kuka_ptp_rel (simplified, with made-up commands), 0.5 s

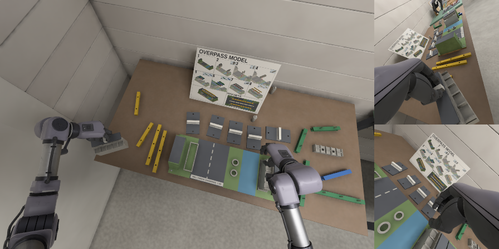R joints -25 20 128 11 -65 14, 348 -329 206, -1 0 -100, 100 0 -1, 24, tips 15 27 124, 22 66 125, 5 66 125, -11 40 66, -27 38 59. L joints 8 34 89 69 -85 -73, 439 383 170, 1 0 -100, -30 95 0, 6, tips 15 -36 124, 21 -57 126, 5 -57 125, -12 -42 56, -28 -40 52. Torso joints 698. Base. Head 0 69. Camera 215 0 935, 36 0 -93, 0 -100 0

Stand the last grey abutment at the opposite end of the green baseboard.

R: PTP_REL {A1 -0.07, A2 -0.11, A3 0.03, A4 -0.05, A5 0.00, A6 -0.06}
R: GRIP(23.8)
L: PTP_REL {A1 -0.09, A2 0.09, A3 0.05, A4 0.07, A5 0.03, A6 0.01}
L: GRIP(0.0)
SET_base({forward 51.2, left -65.1, turn_left 0.10})
